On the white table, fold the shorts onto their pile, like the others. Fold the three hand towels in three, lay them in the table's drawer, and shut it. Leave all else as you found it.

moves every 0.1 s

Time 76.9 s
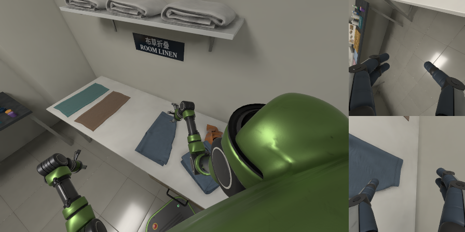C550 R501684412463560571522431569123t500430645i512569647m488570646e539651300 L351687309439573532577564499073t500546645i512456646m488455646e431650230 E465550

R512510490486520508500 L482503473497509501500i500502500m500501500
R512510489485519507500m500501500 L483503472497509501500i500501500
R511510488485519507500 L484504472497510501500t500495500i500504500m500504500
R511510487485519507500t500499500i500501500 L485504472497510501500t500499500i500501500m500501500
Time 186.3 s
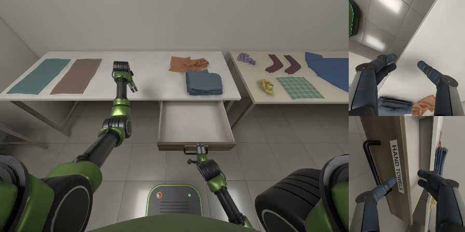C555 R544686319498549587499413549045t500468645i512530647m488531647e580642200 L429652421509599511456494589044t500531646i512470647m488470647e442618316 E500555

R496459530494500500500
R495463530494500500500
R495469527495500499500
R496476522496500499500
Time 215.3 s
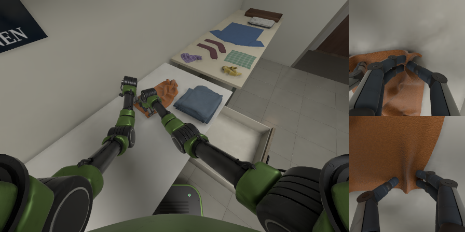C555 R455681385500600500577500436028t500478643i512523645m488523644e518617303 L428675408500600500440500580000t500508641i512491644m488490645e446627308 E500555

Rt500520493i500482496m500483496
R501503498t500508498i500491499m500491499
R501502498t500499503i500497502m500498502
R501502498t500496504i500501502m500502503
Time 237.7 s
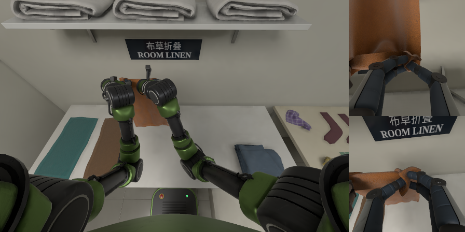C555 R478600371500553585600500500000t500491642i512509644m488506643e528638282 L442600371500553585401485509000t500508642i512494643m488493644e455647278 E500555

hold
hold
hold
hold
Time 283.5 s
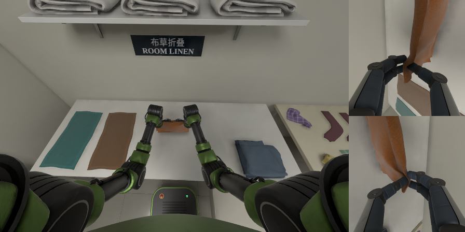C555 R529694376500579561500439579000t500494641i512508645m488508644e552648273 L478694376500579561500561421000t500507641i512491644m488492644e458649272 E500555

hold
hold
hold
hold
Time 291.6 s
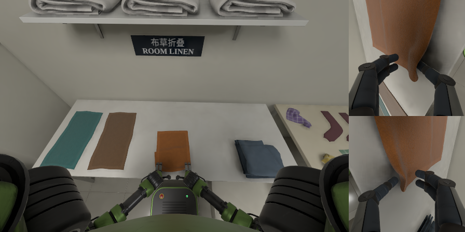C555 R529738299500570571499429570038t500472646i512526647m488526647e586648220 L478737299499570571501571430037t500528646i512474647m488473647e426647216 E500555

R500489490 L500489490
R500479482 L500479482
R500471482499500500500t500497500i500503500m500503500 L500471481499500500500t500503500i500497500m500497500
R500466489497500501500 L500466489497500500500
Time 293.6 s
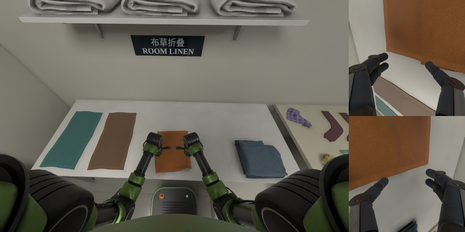C555 R529716333499587549499451587080t500451646i512548647m488548647e562654240 L478716333500587549501549413079t500549646i512453647m488453647e449654238 E500555

hold
L500500500
hold
R500499499
hold
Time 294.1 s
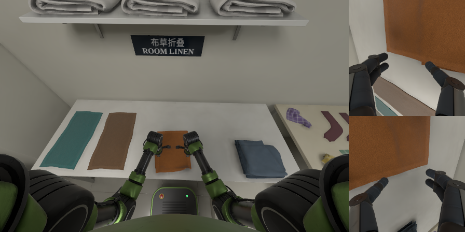C555 R529716334499587549499451587080t500451646i512548647m488548647e561654242 L478716334500587548501548413079t500549646i512452647m488453647e450654240 E500555

R500501500499500500500 L500501499
R500503501498500500500 L499503499498500500500
R499507503495501500500t500502500i500499500m500499500 L499507499495500500500t500498500i500501500m500501500
R498512505493501500500t500506500i500496500m500496500 L498512499492500501500t500495500i500504500m500504500
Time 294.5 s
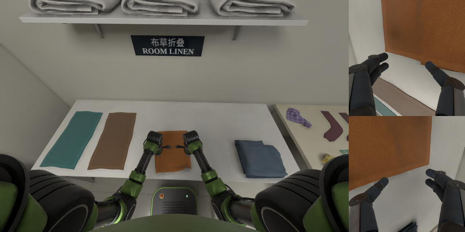C555 R529717334500589546499454589079t500452646i512547647m488547647e560654243 L478717333500589546501546411077t500548646i512453647m488453647e450654241 E500555

R498517507490501500500t500502500i500499500m500498500 L498516499490500501500t500499500i500501500m500501500
R497521509487500500500t500499500m500500499 L497520499487500501500m500499500
R497523509485500500500t500498500m500501500 L497523499486500500500m500499500
R498524508485500500500 L497524499485500500500
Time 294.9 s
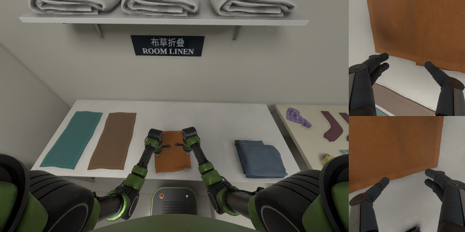C555 R528724337500594534500466594076t500453646i512546647m488546646e557654252 L477724333499594534501534406076t500547646i512454647m488454647e452654247 E500555

R499523506485500500500t500500499i500499499m500499500 L498524499484500500500t500498500i500501500m500501500
R499523504484500500500t500501500i500499500m500499500 L499523499484500500500t500494500i500504500m500504500
R500522502484500500500 L499523500484500500500t500498500i500501500m500501500
R500522501484500500500 L500522500484500500500t500502500
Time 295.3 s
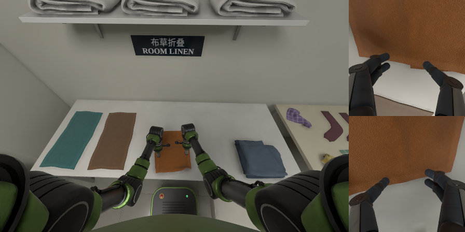C555 R527732338500599517500483599075t500454646i512545647m488546647e553651264 L477732332499599517501517401071t500544646i512456647m488456647e455653258 E500555

R500520501485500500500 L500521501485500500500
R500519501487500500500 L500519501487500500500
R500516500489500500500 L500517500489500500500
R500515499492501500500 L500514499492500500500
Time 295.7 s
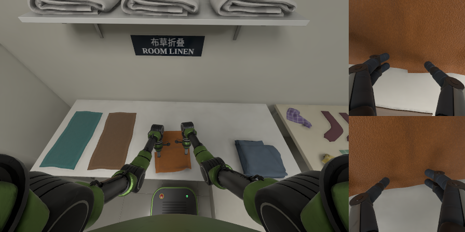C555 R527738338500600503500497600075t500454646i512545647m488546647e550647276 L477738332499600503501503400074t500547646i512455647m488455647e457650269 E500555

R500511499 L500511498
hold
hold
L500500499
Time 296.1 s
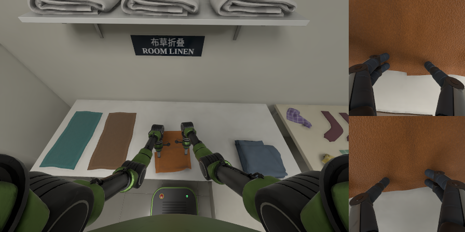C555 R527740338500600500500500600075t500454646i512545647m488546647e549645281 L477740332499600500501500400074t500547646i512455647m488455647e458649273 E500555

hold
hold
R500500499
R500501499 L500501499
R500502499 L500502499
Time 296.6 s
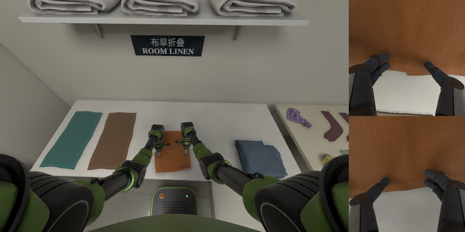C555 R527741338500600500500500600075t500454646i512545647m488546647e549645281 L476740332499600500501500400074t500547646i512455647m488455647e458648273 E500555

R500503499 L500503499
R500504499 L500504499
R500504499 L500504499
R500504499 L500504499
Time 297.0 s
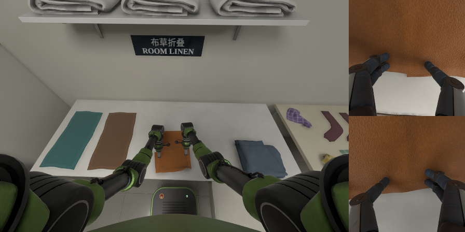C555 R527742338500600500500500600075t500454646i512545647m488546647e549644282 L476742332499600500501500400074t500547646i512455647m488455647e458648274 E500555

R500504499 L500504499
R500504499t500499500 L500504499
L500504499
Rt500502500i500498500m500497500 Lt500497500i500502500m500502500
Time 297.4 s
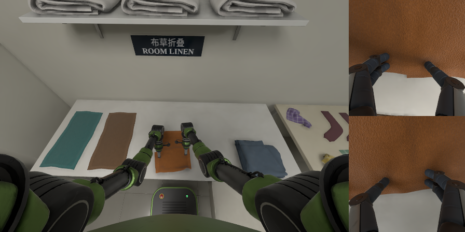C555 R527742338500600500500500600075t500453646i512545647m488545647e548644284 L476743333499600500500500400074t500547646i512455647m488455647e459648275 E500555

Rt500509500i500493500m500493500 Lt500491499i500507499m500507499
Rt500519498i500486499m500486499 L500502499t500481497i500514498m500514498
Rt500525496i500482498m500482498 Lt500475496i500519498m500519498
Ri500485498m500485498 L500502500t500482497
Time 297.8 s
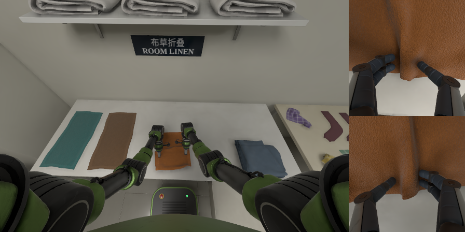C555 R527743338500600500500500600041t500472643i512530646m488530645e548643284 L477743333499600500500500400040t500527643i512470645m488471645e459648276 E500555

R501503499t500511499i500490499m500489499 Lt500491499i500509499m500509499
Rt500504501i500494500 L500502499t500497501i500505500m500505500
Rt500500502m500497501 Lt500500502
R500502498 Lt500501502i500501501m500501501
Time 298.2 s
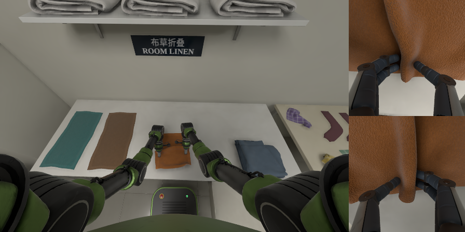C555 R527743338500600500500500600028t500478643i512523645m488524645e549644284 L477743333499600500500500400029t500523643i512476645m488476645e459648276 E500555

Ri500500501 L500503499t500502502
Rt500498502
R501504499
Rt500497501 Lt500503502
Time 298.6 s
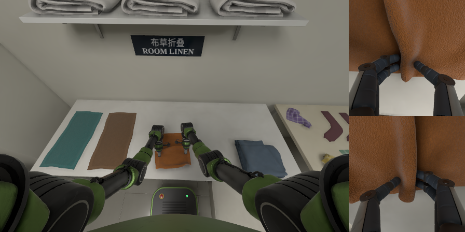C555 R527743338500600500500500600028t500478644i512523646m488523646e548643284 L477743333499600500500500400029t500523644i512476646m488477646e459647276 E500555

R501503498t500494502i500504501m500503501 L500503498t500506502i500496501m500496501
Rt500488502i500510501m500509501 Lt500511502i500491501m500490501
Rt500484502i500513501m500513501 L500503498t500515502i500487501m500487501
Rt500484501i500512500m500512500 Lt500515501i500488500m500488500
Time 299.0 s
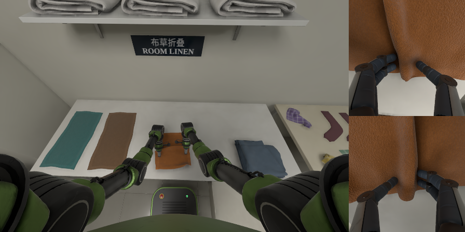C555 R527743338500600500500500600045t500470645i512532647m488532647e548643284 L477743333499600500500500400045t500530645i512468647m488468646e459647276 E500555

Rt500485501i500510500m500510500 L499503497t500514501i500490500m500490500
Rt500487501i500508500m500508500 L499503497t500512501i500493500m500493500
R500503497t500489501 Lt500511501i500495500m500495500
Rt500498501i500499500m500499500 Lt500502501i500502500m500501500
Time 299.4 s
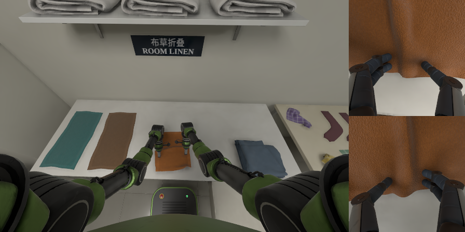C555 R527743338500600500500500600064t500460645i512540647m488540646e548643284 L477743333499600500500500400063t500540645i512460646m488460646e459648276 E500555

Rt500510499i500492499m500492499 Lt500490499i500507500m500507500
Rt500523496i500483498m500483498 Lt500477496i500517498m500517498
Rt500533490i500476495m500476495 Lt500467490i500524495m500524495
Rt500529491i500478495m500478495 Lt500472491i500522495m500522495
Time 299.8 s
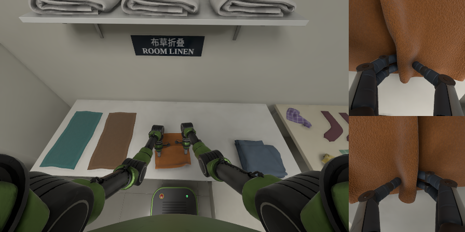C555 R527743338500600500500500600019t500485639i512521643m488521643e548643284 L476743333499600500501500400018t500514639i512479643m488479643e459648276 E500555

Rt500515496i500485497m500485497 Lt500485496m500514497
R501501499t500502502i500495500m500494500 Lt500498503i500505501m500505501
R501502498t500497504i500499502m500498502 L500501498t500503504i500501502m500501502
Rt500496504i500500502m500500502 L500502498t500504504i500500502m500500502
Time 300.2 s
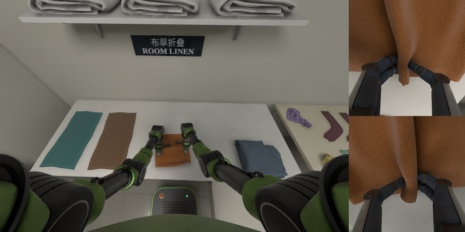C555 R527743338500600500500500600011t500489641i512516644m488517644e548644284 L476743333499600500500500400010t500511641i512483645m488483644e459648275 E500555

Rt500496503i500501501 Lt500504503m500500501
Rt500496503i500501501m500501501 L500503499t500504503i500500501m500499501
Rt500496503 Lt500504503
Rt500495503i500502501m500501501 Lt500505503i500499501m500499501
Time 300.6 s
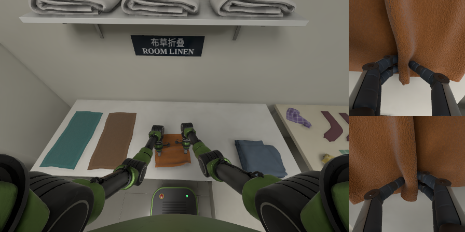C555 R527743338500600501500499600012t500488642i512517645m488517645e548643284 L477743333499600500500500400012t500512642i512483646m488483645e459648276 E500555

Rt500492503i500504501m500504501 Lt500508503i500497501m500496501
Rt500486503i500509501m500509501 Lt500514503i500492501m500492501
Rt500483503i500511501m500511501 L500503498t500517503i500489501m500489501
R501503498t500483503i500511501m500511501 Lt500517503i500489501m500489501
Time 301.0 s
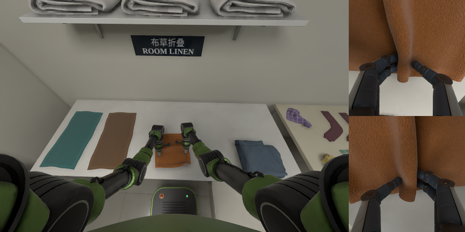C555 R527743339500600501500499600028t500480643i512525646m488524646e548643284 L477743333499600500500500400028t500521644i512476646m488476646e459648276 E500555

Rt500484503i500509501m500509501 Lt500516502i500491501m500491501
Rt500485503i500507501m500507501 Lt500515502i500493501m500493501
R500503497t500486503m500505501 L499503497t500513502i500495500
Rt500495501i500499500m500499500 Lt500506501i500498500m500498500
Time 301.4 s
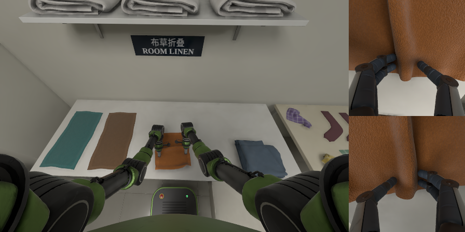C555 R527742339500600500500500600045t500470645i512531647m488531647e548643285 L477743333499600500500500400045t500531645i512469647m488469647e459647276 E500555

Rt500507499i500494499m500494499 L499503497t500492499i500507499m500507499
Rt500519495i500485497m500485497 Lt500479494i500517496m500516496
Rt500528490i500478494m500478494 Lt500470489i500524493m500524493
R500502499t500527489i500479493m500479493 Lt500473489i500522493m500522493
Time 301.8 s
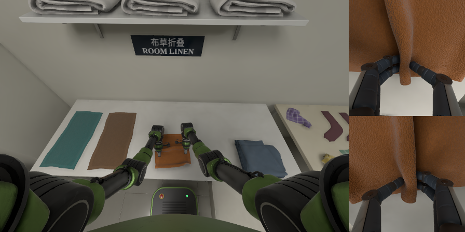C555 R527743338500600500500500600009t500490639i512515643m488516643e548643284 L476743333499600500501500400007t500510639i512486643m488485643e459648276 E500555

Rt500515495i500486496m500486496 Lt500486495i500514496m500514496
R501501499t500506499i500493499m500493499 L500501499t500494500i500507499m500507499
R501502498t500501502i500498501m500497501 L500502499t500499502i500503501m500503501
Rt500499502i500499501m500499501 Lt500501503i500501501m500501501
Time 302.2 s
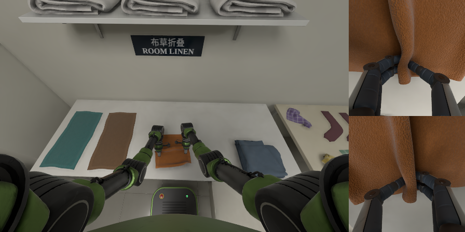C555 R527743338500600500500500600008t500490641i512515644m488515645e548644284 L476743333499600500501500400008t500510641i512485644m488486644e459648275 E500555

Rt500497503i500500501m500500501 L500503499t500503503i500501501m500500501
Rt500497503i500500501 Lt500504503i500501501
R501504499t500496503i500501501m500500501 Li500500501m500500501
Lt500504503m500499501
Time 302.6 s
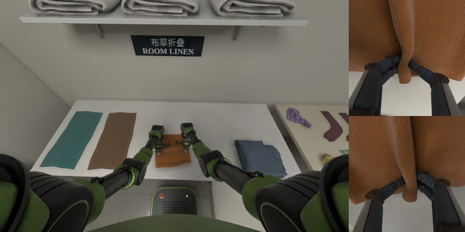C555 R527743339500600501500499600010t500489642i512516646m488516646e548644284 L476743333499600500501500400009t500511642i512485646m488485645e459648276 E500555

R501504498t500494503i500502501m500501501 L500503498t500506503i500498501m500498501
Rt500491503i500504501m500504501 Lt500509503i500495501m500496501
R501503498t500489503i500505501m500505501 Lt500511503i500494501m500494501
Rt500489503 Lt500511503i500494501m500494501
Rt500489503i500504501m500504501 Lt500511503i500495501m500494501
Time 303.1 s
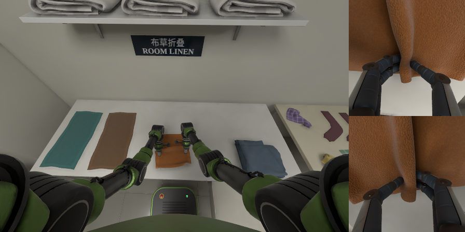C555 R527743339500600501500499600018t500484643i512519646m488519646e548643284 L477743333499600500500500400017t500516644i512481646m488481646e459648276 E500555

R501503497t500489503i500504501m500504501 L500503497t500511503i500495501
Rt500489503 Lt500511503m500496501
Rt500493502i500501500m500501500 L500503497t500506502i500499500m500498500
R500503497t500504499i500494498m500494498 Lt500495499i500506498m500505499
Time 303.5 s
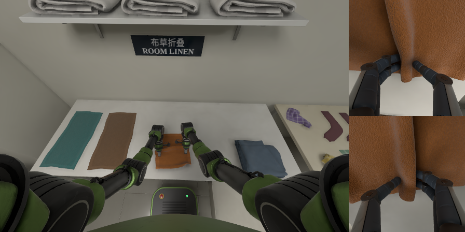C555 R527743339500600500500500600025t500479644i512522647m488521647e548644284 L477743333499600500500500400025t500520645i512478647m488478646e459648276 E500555

Rt500514495i500487496m500487496 Lt500486495i500513496m500512496
Rt500521491i500482493m500482493 Lt500479491i500518494m500518494
Rt500522490i500482493m500482493 L500502499t500479490i500518493m500518493
Rt500519491i500484494m500484494 Lt500482492i500516494m500515495
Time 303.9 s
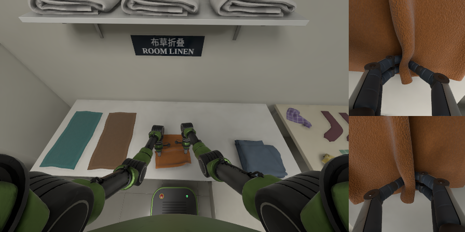C555 R527743338500600500500500600006t500489641i512512643m488512644e548644284 L477743333499600500500500400005t500510641i512487644m488488644e459648276 E500555

R501502499t500517492 L500502499t500485493i500514495m500513495
Rt500516493i500487495m500486495 Lt500487494i500512496m500511496
R501503499t500514494i500488496m500488496 Lt500489496i500511497m500510497
Rt500512495i500490496m500489496 L500503499t500491497i500509497m500508498
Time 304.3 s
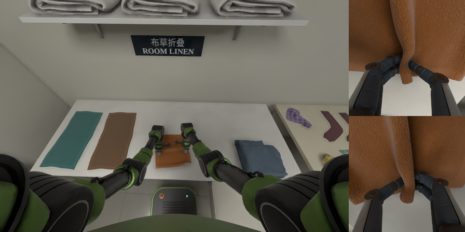C555 R527743338500600500500500600006t500489641i512512644m488512644e548644284 L477743333499600500501500400005t500510642i512488645m488488644e459648276 E500555

Rt500511496i500491497m500491497 Lt500492498i500508498m500507498
Rt500509498i500493498m500492498 Lt500494498i500506498m500505498
Rt500512496i500491497m500490497 Lt500493498i500507498m500506498
Rt500520489i500483492m500482492 Lt500486494i500513495m500512496
Rt500522488i500481492m500481491 Lt500481490i500517492m500516493
Ri500481492m500481491 Lt500479488i500520491m500519492
R501502499 Lt500478488
L499502499
Lt500478488
Li500520491
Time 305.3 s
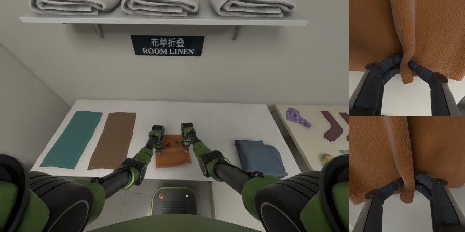C555 R527743338500600500500500600005t500490642i512511644m488512644e548644284 L477743333500600500501500400004t500509642i512488645m488489645e459648276 E500555

R501503499 L500503498m500519491
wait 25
R500499498502499500500 L499500499501500500500
R500495498504499500500 L499495499504500500500
R501489498507499500500 L499489499507500500500
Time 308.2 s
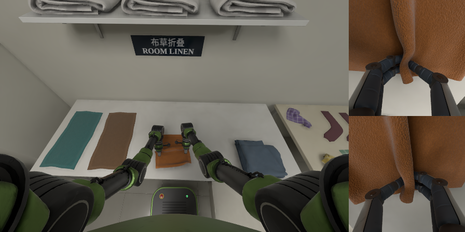C555 R527743338500600502500498600005t500490642i512511644m488512644e549644282 L477743333500600501500501400004t500509642i512488645m488489645e459648274 E500555

R501482497510500500500 L500482499510500500500
R501476496513500500500m500481491 L500476498513500500500
R500472495515500500500 L500472498515500500500
R500471495516500500500i500481491 L500470498516500500500
